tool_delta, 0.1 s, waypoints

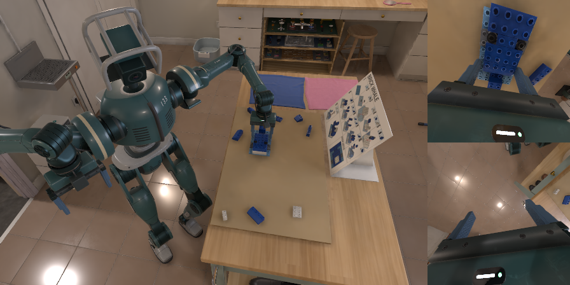R -370 630 439, 0 100 0, 74 0 68, 110. L 176 954 982, 0 100 0, -98 1 21, 73. Base. Camera 1008, -4 71 70, 100 5 0

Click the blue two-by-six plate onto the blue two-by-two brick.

R500500500 L499500491500500500500 B499500500
